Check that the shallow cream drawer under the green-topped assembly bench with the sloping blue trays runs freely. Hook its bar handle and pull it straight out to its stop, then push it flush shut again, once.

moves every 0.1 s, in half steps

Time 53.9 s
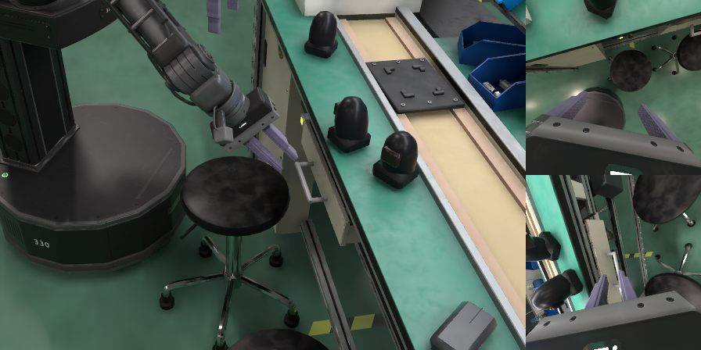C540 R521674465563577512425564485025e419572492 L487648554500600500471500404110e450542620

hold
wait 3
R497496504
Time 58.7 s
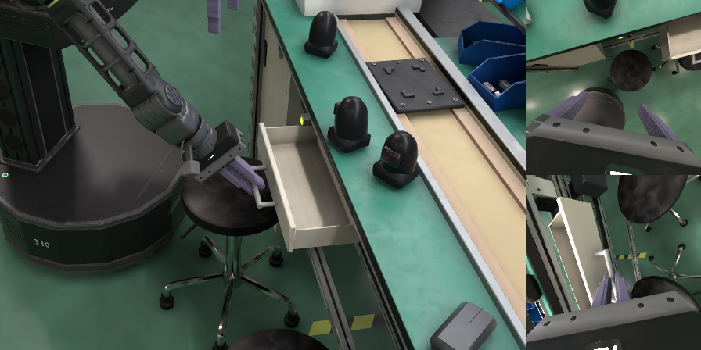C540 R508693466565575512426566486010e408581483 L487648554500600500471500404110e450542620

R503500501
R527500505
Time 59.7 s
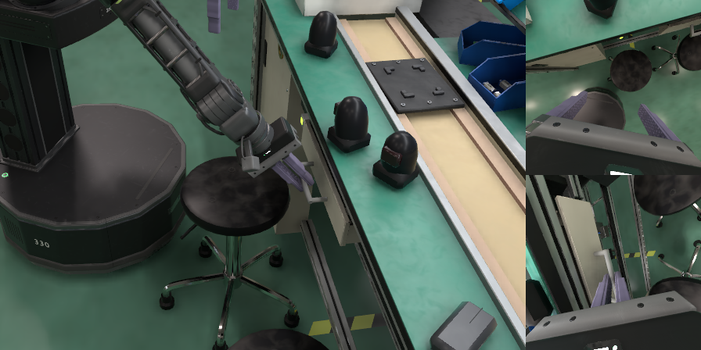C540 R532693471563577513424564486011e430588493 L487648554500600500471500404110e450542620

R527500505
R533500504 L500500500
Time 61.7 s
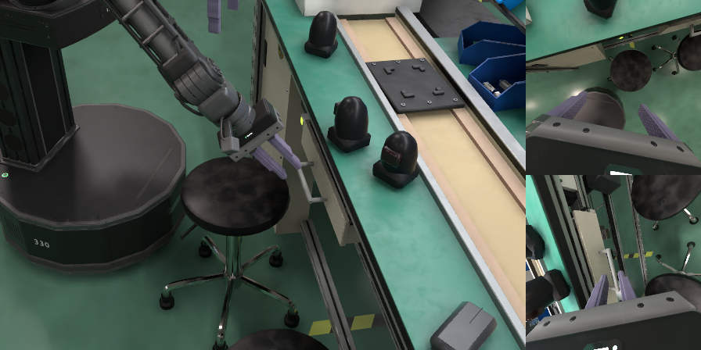C540 R522681469563577511424564486023e422577492 L487648554500600500471500404110e450542620

R443440492
R450448493 L496498502
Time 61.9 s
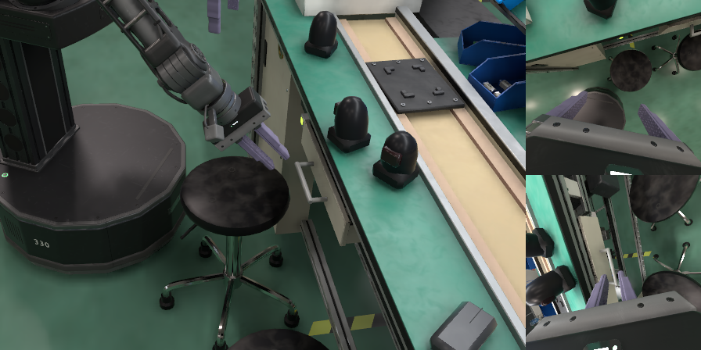C540 R517676468563577511425564486023e416570492 L487648554500600500471500404110e450542620

R465464497
R479478497
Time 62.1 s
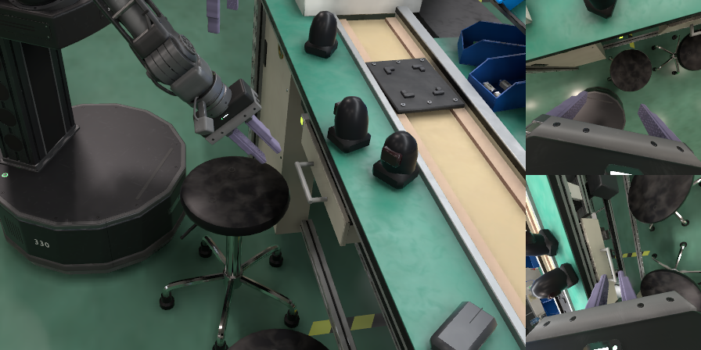C540 R513671467563577511424564486023e413566492 L487648554500600500471500404110e450542620

R489490501 L501500502
hold
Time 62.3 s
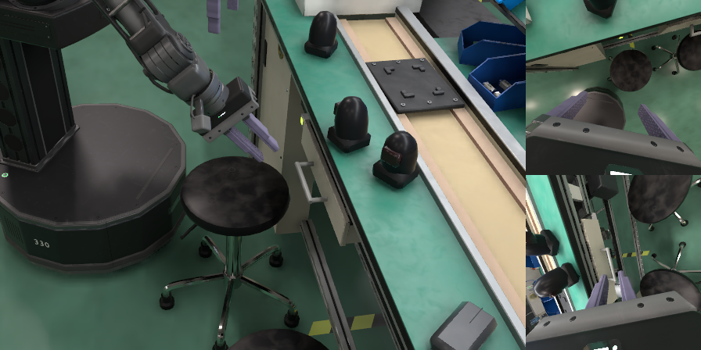C540 R512671467563577512424564486023e412565492 L487648554500600500471500404110e450542620

hold
hold
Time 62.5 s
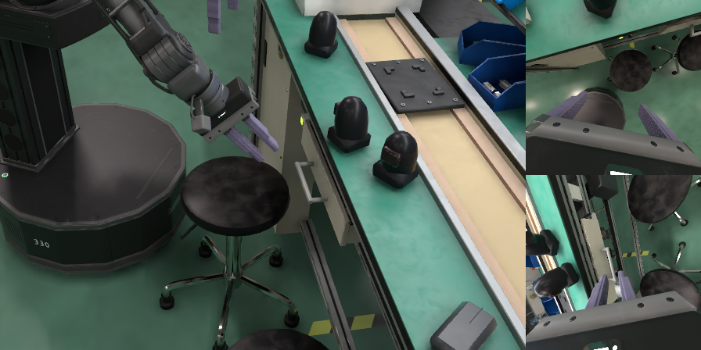C540 R512671467563577512424564486023e412565492 L487648554500600500471500404110e450542620

hold
hold
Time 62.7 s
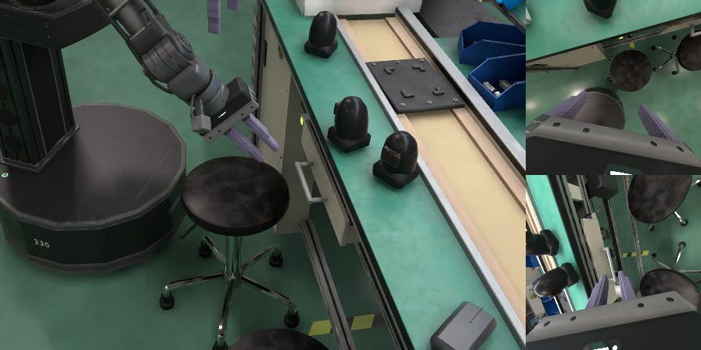C540 R512671467563577512424564486023e412565492 L487648554500600500471500404110e450542620

hold
hold
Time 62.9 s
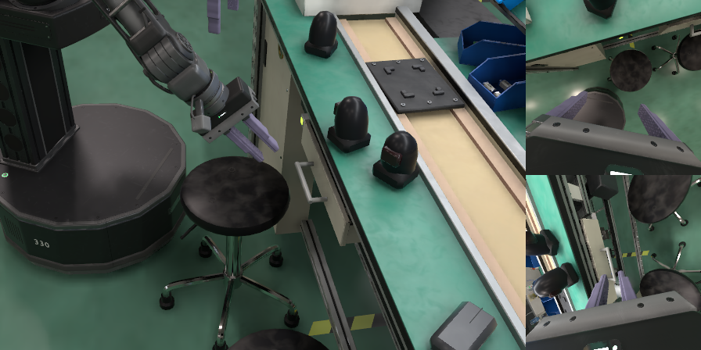C540 R512671467563577512424564486023e412565492 L487648554500600500471500404110e450542620

hold
hold
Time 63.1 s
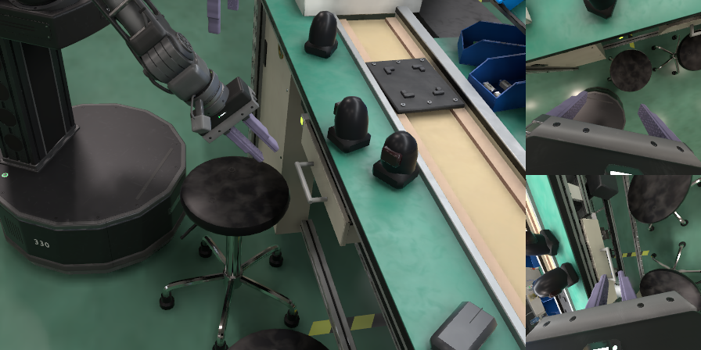C540 R512671467563577512424564486023e412565492 L487648554500600500471500404110e450542620

done
